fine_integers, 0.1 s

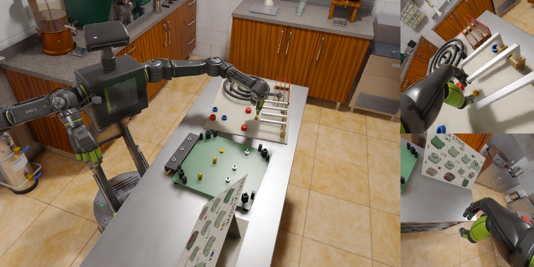R 440 -287 1166, 0 0 -100, 100 0 0, 28, tips 16 25 124, 24 69 125, 7 69 125, -10 41 66, -22 39 60. L 431 620 967, 0 -1 -100, 59 -81 1, 28, tips 15 -25 124, 24 -68 125, 6 -68 125, -10 -40 66, -22 -39 60. Base. Camera 1245 -494 1948, -57 49 -65, 63 77 3
43985,-28720,116606,-22258,-22154,19,2815,1578,2538,12381,2360,6853,12496,653,6852,12507,-1000,4060,6625,-2152,3886,5963,43136,61982,96661,29830,9679,0,2814,1494,-2523,12437,2375,-6835,12539,589,-6840,12546,-998,-4002,6594,-2157,-3915,5956,0,0,0

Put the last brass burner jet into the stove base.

43987,-28712,116599,-22256,-22153,19,2794,1603,2492,12372,2367,6901,12500,633,6922,12511,-1002,4068,6603,-2130,3889,5974,42960,61736,94720,29908,9705,14,2816,1468,-2577,12395,2368,-6792,12560,586,-6858,12552,-1004,-4011,6666,-2113,-3913,5892,-3,-7,-6
